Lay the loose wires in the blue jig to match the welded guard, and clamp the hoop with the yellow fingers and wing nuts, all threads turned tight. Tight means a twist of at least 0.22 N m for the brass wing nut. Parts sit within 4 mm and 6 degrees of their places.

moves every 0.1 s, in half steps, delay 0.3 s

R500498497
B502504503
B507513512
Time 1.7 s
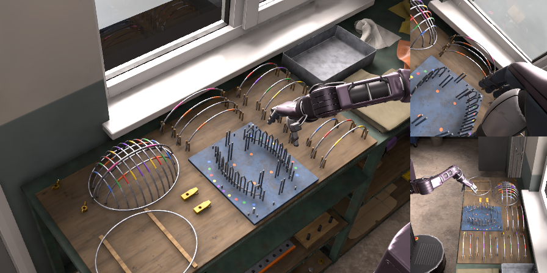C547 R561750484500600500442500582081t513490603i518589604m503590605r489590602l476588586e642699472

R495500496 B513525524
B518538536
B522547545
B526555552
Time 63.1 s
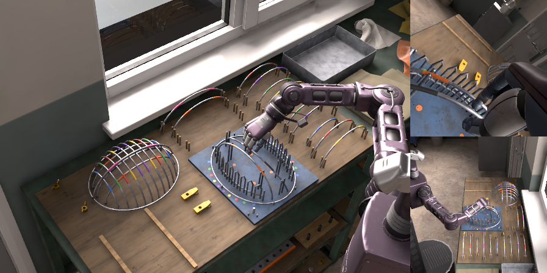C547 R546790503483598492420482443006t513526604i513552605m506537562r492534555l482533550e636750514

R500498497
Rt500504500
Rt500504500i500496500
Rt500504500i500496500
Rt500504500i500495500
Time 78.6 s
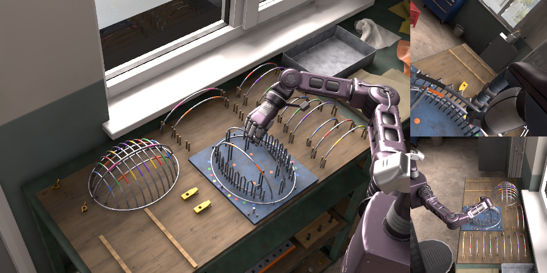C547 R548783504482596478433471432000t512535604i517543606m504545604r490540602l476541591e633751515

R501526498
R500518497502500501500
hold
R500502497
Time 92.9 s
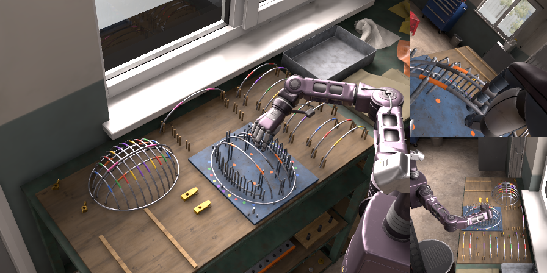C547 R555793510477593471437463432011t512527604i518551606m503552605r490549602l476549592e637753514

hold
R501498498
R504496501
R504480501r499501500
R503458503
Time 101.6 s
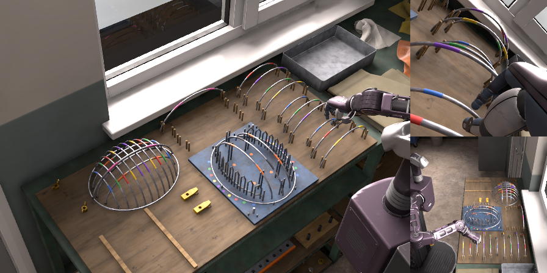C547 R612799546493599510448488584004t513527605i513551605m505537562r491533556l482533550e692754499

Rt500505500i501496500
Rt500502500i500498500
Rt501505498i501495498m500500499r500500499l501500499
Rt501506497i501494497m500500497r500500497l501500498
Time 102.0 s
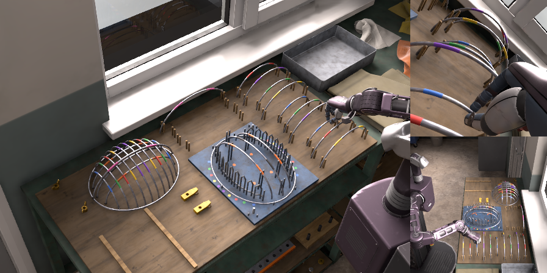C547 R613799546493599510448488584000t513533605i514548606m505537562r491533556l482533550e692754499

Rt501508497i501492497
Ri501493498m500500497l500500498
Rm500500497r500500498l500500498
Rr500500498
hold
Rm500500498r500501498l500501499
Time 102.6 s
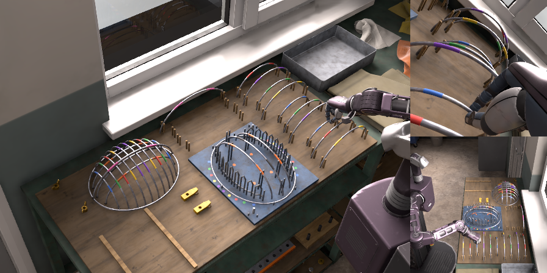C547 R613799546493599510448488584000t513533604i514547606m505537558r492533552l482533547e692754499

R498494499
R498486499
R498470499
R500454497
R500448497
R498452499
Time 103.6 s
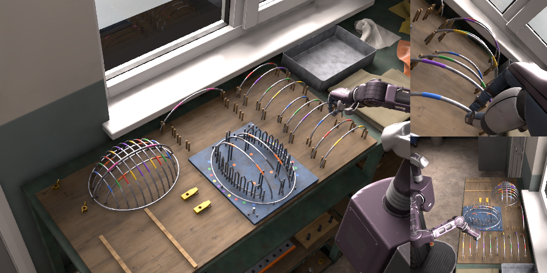C547 R613788546493599510448488584000t513533604i514547606m505537556r492534550l482534546e692750499

R497478497e501484498
R497454497
R497424495
R490410487
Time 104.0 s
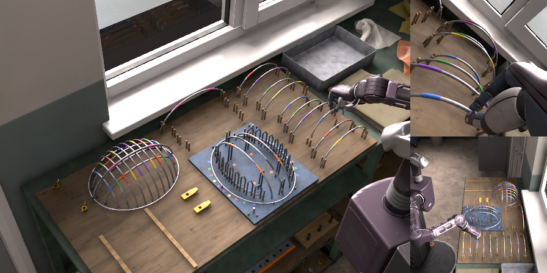C547 R613787546494599509448489585000t513533604i514547606m505537556r492534550l482534546e691749499

R469414459
R445434429502500501500e468446510
R426462408e460428508
R419484400e449412505
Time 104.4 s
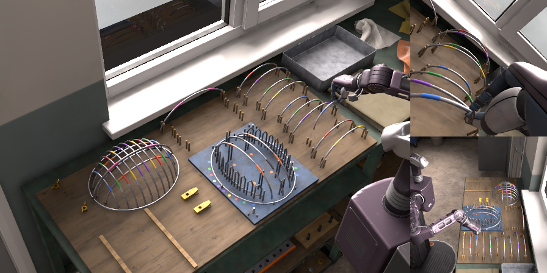C547 R611772544494599509448489585000t513533604i514547606m505537556r492534550l482534546e689742500

R418498396e435404501
R419500394e420396493
R417498393e404390481
R419498394500502500500e392394470
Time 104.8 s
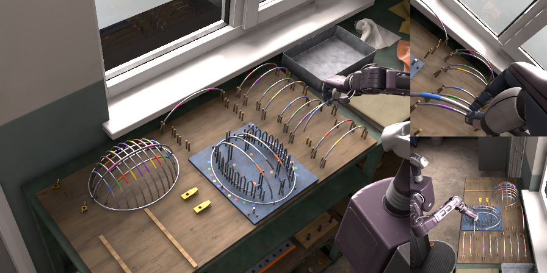C547 R597765526493599510448488585000t513533604i514547606m505537556r492534550l482534546e679726501

R420498395t502507499r500501499l500500499e385404460
R420504395500500503500e379424457
R424522401e376444455
R434546414e377474463
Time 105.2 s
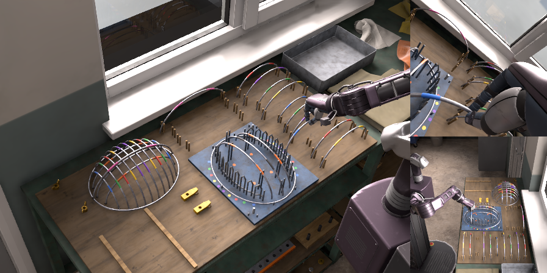C547 R581765506493599511449487585000t513533604i514547606m505537556r492534550l482534546e657705496

R453572443500500500500e395508486
R476586472
R494578492
R500558497
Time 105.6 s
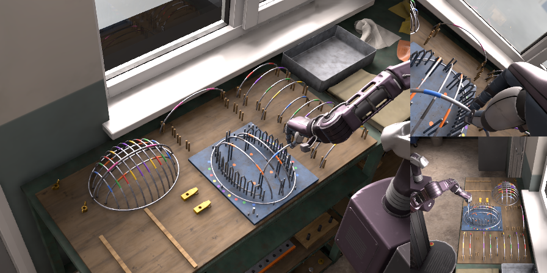C547 R567771487492599511449487585000t514533605i514547606m505537556r492535549l482534545e634699489

R500530497
hold
hold
hold
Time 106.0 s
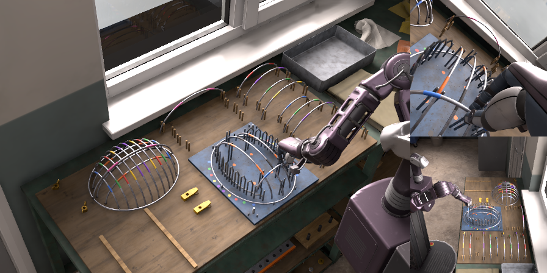C547 R565785486492599511449487585000t514533605i514547606m505537556r492535549l482534545e626706493

R506500505497492497500
R511500509495484496500
R511500509495486496500
R506500502
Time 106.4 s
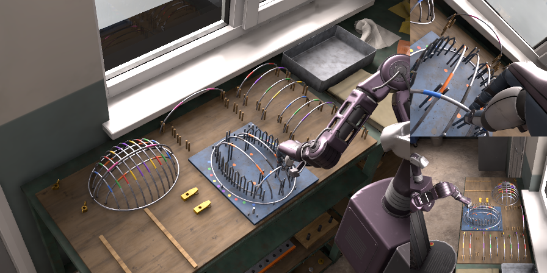C547 R565786485492599511448487585000t514533605i514547606m505537556r492535549l482534545e627706493

hold
hold
hold
R495498496498500499500
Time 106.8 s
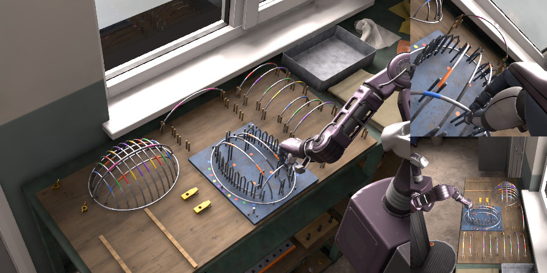C547 R567786487494600508442490581000t514534605i514547606m505537556r492535549l482534545e631706495

R492498494497498497500
R492508494t500507497e491502498
R495522496500498500500e486512504
R498530499e485518509
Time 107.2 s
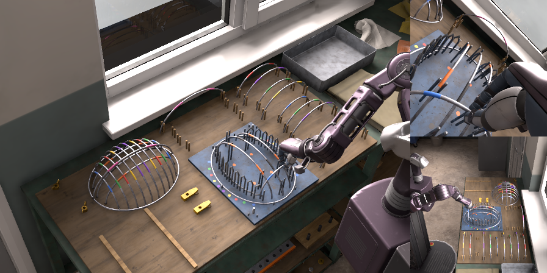C547 R567786487494600507442491581000t514534605i514547606m505537556r492535549l482534545e630706495

R500530500e487520510
R506526502e494518511
R509522505e501516511
R509516505e502512510
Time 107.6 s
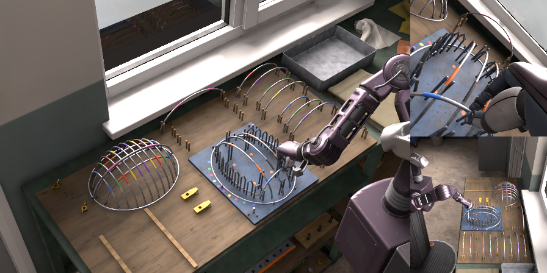C547 R566790486494600506441492580000t513534605i514547606m505537556r492535549l482534545e628709496

R506514502
R500508500
R498508499
hold
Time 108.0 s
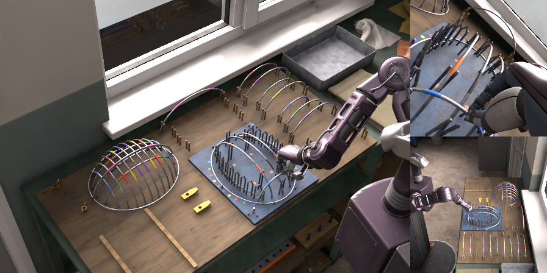C547 R568794487494600506441492580000t513536604i514544605m505537556r492535549l482534545e628712498

Rt500504499
hold
hold
Rt500503499i500497499
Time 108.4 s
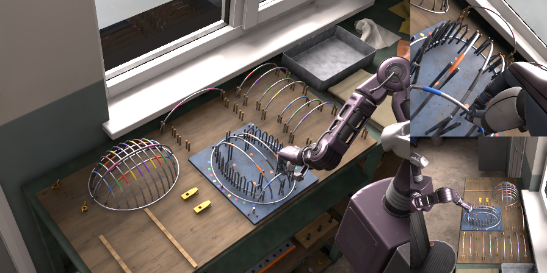C547 R568795487494600507441491580000t513536604i514544605m505537555r492535549l482534545e627712498

R498506499t500501500i500499500
Rt500499500i500501500
R497506500498500499500t500497500i500503500
Rt500495500i500505500
R497500500t500491500i499508500m500500502r500500502l500500501
R497476500t500491500i499508500r500500503l500499503
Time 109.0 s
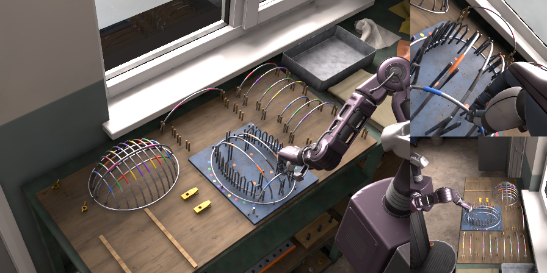C547 R568795488494600507441491580000t513536604i514545605m505537555r492535549l482534545e627713498

R499446504t500494500i499504500r500500503
R508424522t500498500i499500500m500500502r500500503l501499503e563468495
R520418548500502500500e588476503
R537444587502504501500m500500502r500500502e604496513
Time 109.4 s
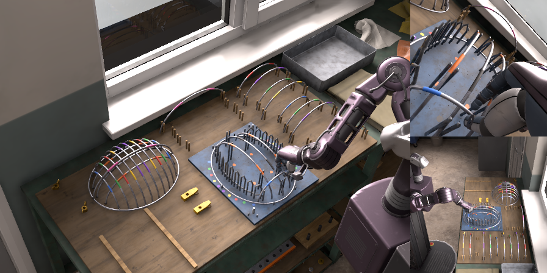C547 R567793488495600506441492580006t513527604i513553605m505537557r492535551l481533547e630710497

R547476616502504501500m500500502l500500501e603516517
R554500630502504501500i500500501m500500502e594530518
R552502631502504501500m500500502r500499501
R552502631503504500500m500500502e577546517
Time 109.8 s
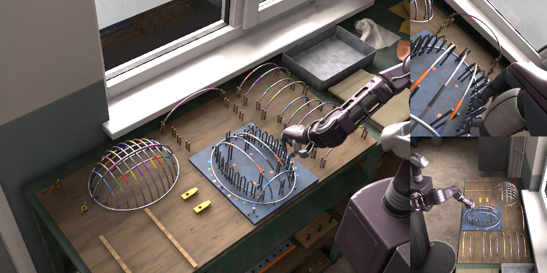C547 R572780500494600507442491581006t513526604i513552605m505537559r492535554l482532549e649708499

R554502630503506500500e565552515
R554500630e555552512
R554500630503504500500e542550512
R552504626503504500500
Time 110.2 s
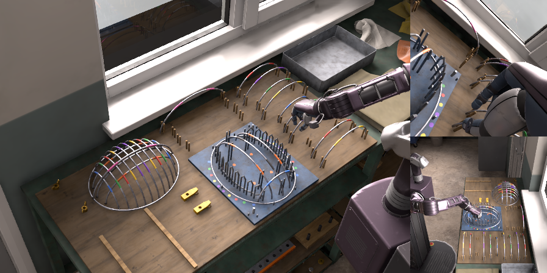C547 R583780527494600507444491582006t513526604i513553606m505537562r492534555l482532550e664717502

R548510615503506500500
R534524585
R519534549
R508526519
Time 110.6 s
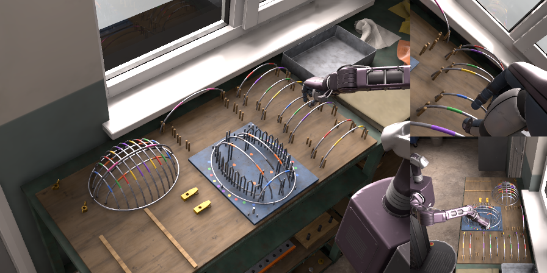C547 R594781553494600508447490584006t513526604i513553606m505537562r492534555l482532550e670725504

hold
hold
hold
hold
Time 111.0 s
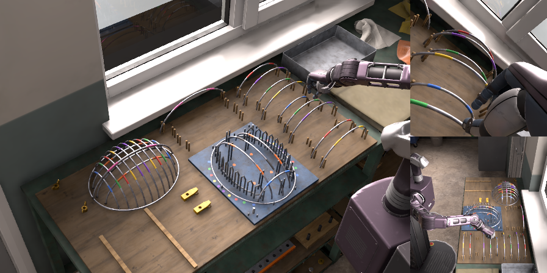C547 R598786563494599508448490585006t513526604i513553606m505537562r492534555l482532550e670729506

R497516497
R496532499
R496542499
R497538497499500502500
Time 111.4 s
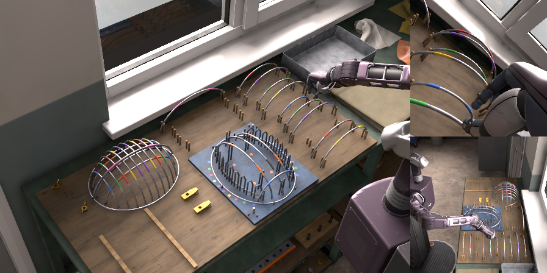C547 R598787563494599509448489585006t513526604i513553606m505537562r492534555l482532550e670730506

R498524496
hold
hold
hold
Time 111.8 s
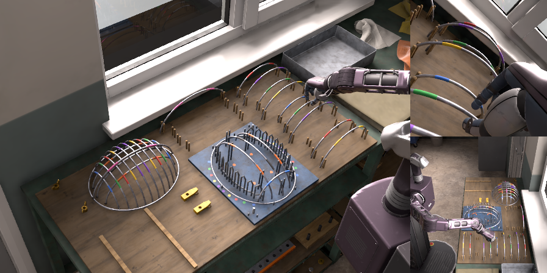C547 R598795563494599508448490585006t513526604i513553606m505537562r492534555l482532550e669734507

Rt500504501i501493500
hold
Rt500504500i501493499
Rt500506500i501494499
Rt500506499
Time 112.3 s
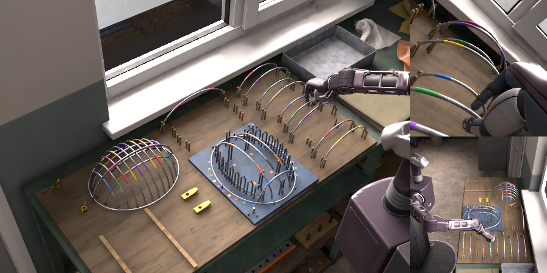C547 R598795563493599508448490585001t513528605i514548606m505537562r492534555l482532550e669734507

Rt500503499i500497499
Rt501506497i501493497m500500498r500500498l500501499
Rt501505498m500500497l501500498
R497494497t501508498i501493498r500500497l501500498
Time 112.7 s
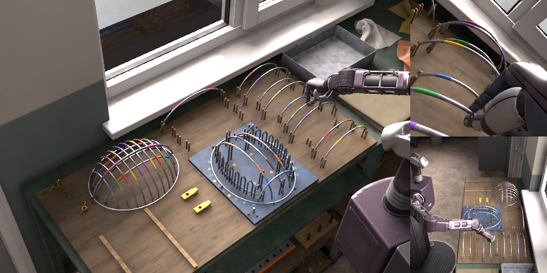C547 R598795563493599508448490585000t513531605i514545606m505537562r492534555l482532550e669734507

R498484496m500500497l501500498e497486497
R500468497
R500452497m500500497r500500498l500501498
R500448497
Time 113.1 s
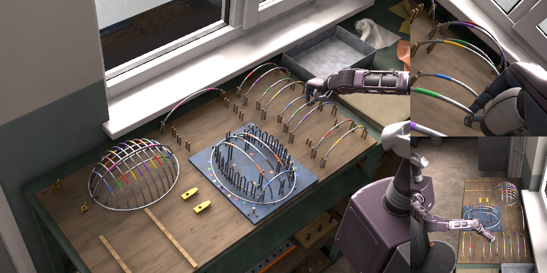C547 R598794563494599508448490585000t513531605i514545606m505537559r492534552l483533547e669733507

R498452499
R497466497
Rt500506498i501492497r500501499
hold
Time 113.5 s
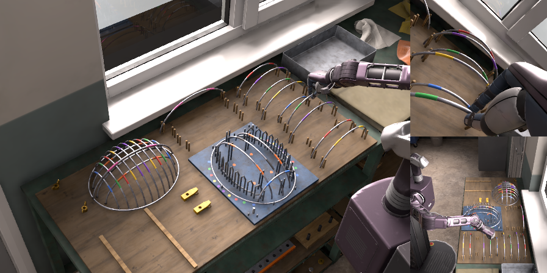C547 R598785563493599508448490585000t513532605i514545606m505537556r492534551l482534546e669729506

R500498497
hold
R500494497
R500476497
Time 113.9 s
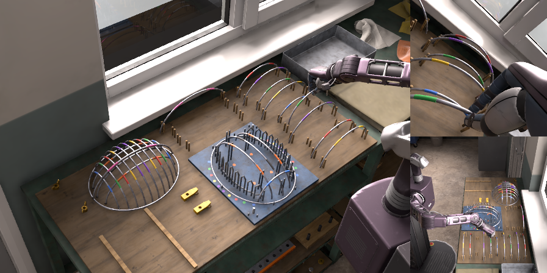C547 R598783563494599508448490585000t512531605i514544605m505537556r492535550l482534545e669728505

R500452497t502508498i501494498
R497420495e500466487
R490400484e497454482
R472410449e495448478
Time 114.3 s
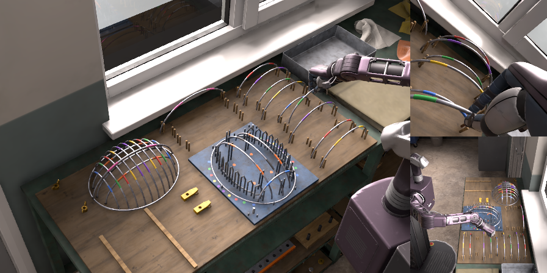C547 R598779563494599508448490585000t512531605i514544605m505537556r492535550l482534545e670726505

R456434412
R442464388
R439486379
R435498374498500499500
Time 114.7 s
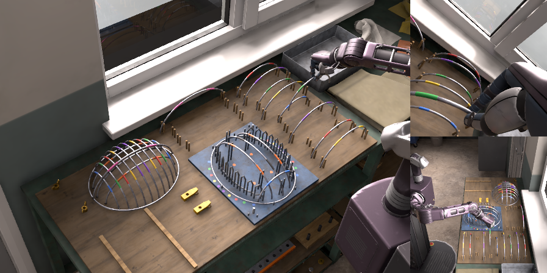C547 R593762554493599508448489585000t513531605i514545606m505537556r492535550l482534545e669717501

R435500374e453456485
R435500374e441454480
R435500374e433454478
R437500375498502499500e425460474
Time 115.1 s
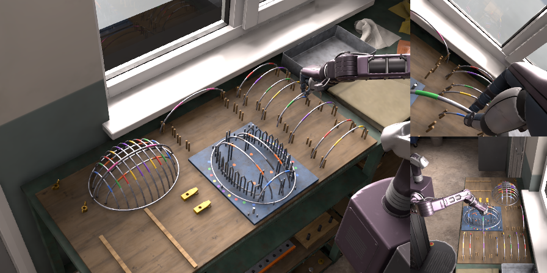C547 R581760530494599508448490585000t513531605i514545606m505537556r492535550l482534545e663709498

R437502378e418462471
R439518379e409470469
R444538389e405484474
R460570423e415508490
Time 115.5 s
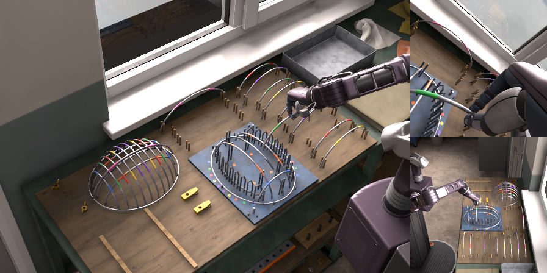C547 R568761506494600508449490586000t513531605i514545606m505537556r492535550l482534545e648700493

R479590459e433528509
R495584488e455536517
R500562497e472530515
R501534498
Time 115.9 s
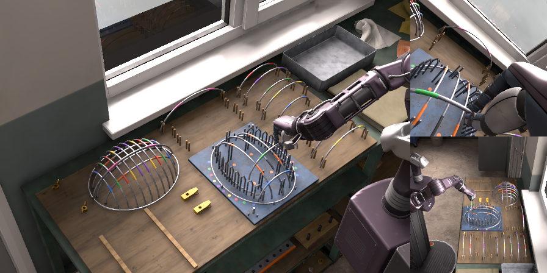C547 R560773490495600508449490586000t513531605i514545606m505537556r492535550l482534545e631700490

hold
hold
hold
hold
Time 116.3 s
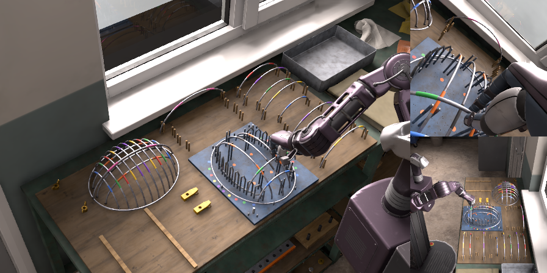C547 R560781489495600508449491586000t513531605i514545606m505537556r492535550l482534545e627704492

R498500499
hold
R497502500
hold
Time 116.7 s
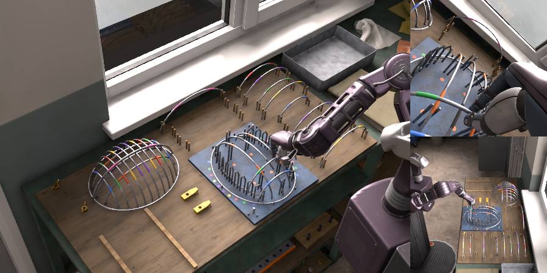C547 R560781489495600508449491586000t513531605i514545606m505537556r492535550l482534545e627704492

Rt500507498i501493498
hold
hold
R506500499500494500500
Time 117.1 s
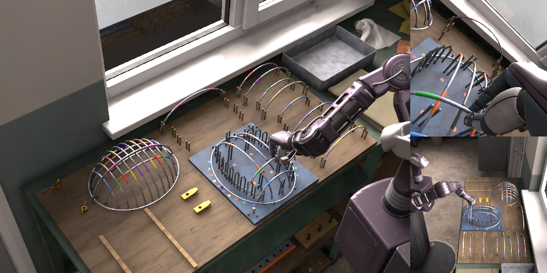C547 R560782490495600508449491586000t513532605i514545606m505537556r492535550l482534545e627705492

R510502503500488500500
R510514503500490500500
R504524501
R500530497
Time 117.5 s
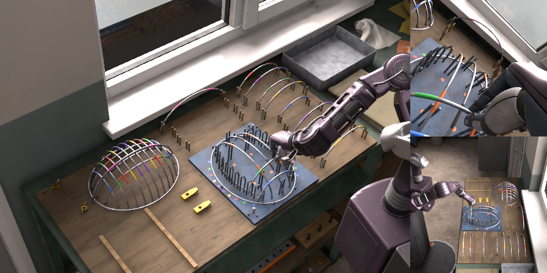C547 R561782490494600507446491584000t512531605i514544606m505537556r492535550l482534545e629705493

R498530499
R505526504
R511522506
R509518505
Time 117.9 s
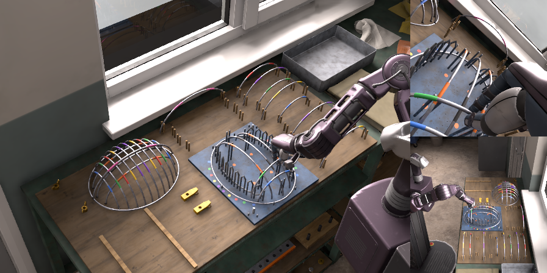C547 R562787490494600507444491582000t512531605i514544606m505537556r492535550l482534545e627709496

R504514501
R500510500e494502501
R498508499
hold
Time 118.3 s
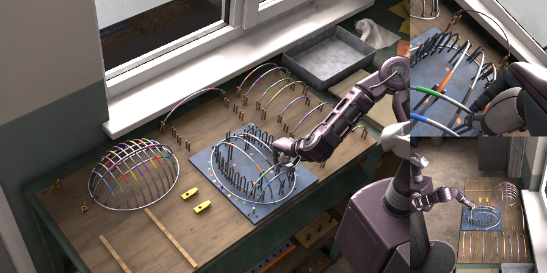C547 R563791492494600507444491583000t512531605i514544606m505537556r492535550l482534545e628712498

hold
hold
hold
Rt501505498i501494498
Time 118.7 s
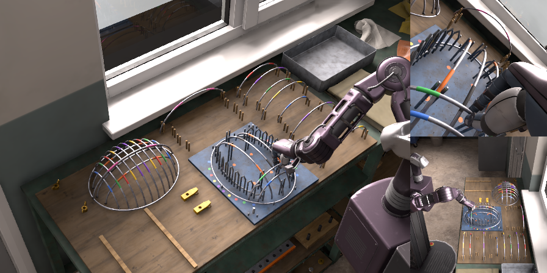C547 R563792492494600507444491583000t512531605i514544606m505537556r492535550l482534545e627712497

Rt500502499i500498499
R501498498t500499500i500501500
Rt500497500i500503500
R500498497t500495500i499505500
R498494499t500493500i499509500m500500503r500500502l500500501
R498472499t500498500i499506500m500501503r500498503
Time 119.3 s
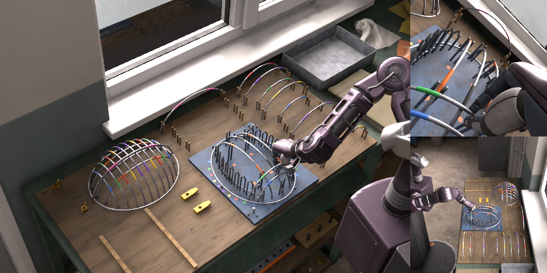C547 R563792492494600507444491583000t512529605i514546606m505537556r492535550l482534545e627712498

R504450501m500501503l500500501
R532440521502500501500m500500502r500499502l500500501
R563446547m500500502r500500502l500500501e601470498
R591464572503502503500i500499500l500500501e628488505
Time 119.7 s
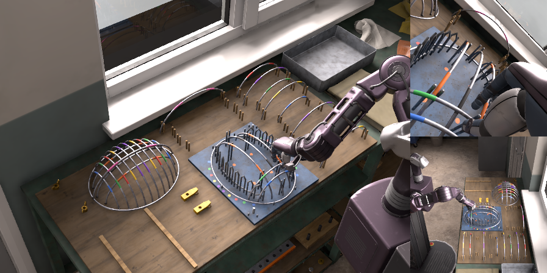C547 R563787492494600507444491583007t512525605i513553606m506537559r492533553l482534546e630708496

R603486583506502502500m500500502r500501502l500499503e637510510
R608498586506502502500e649544514
R609500588504502501500e659572512
R609500588504504501500e659596502
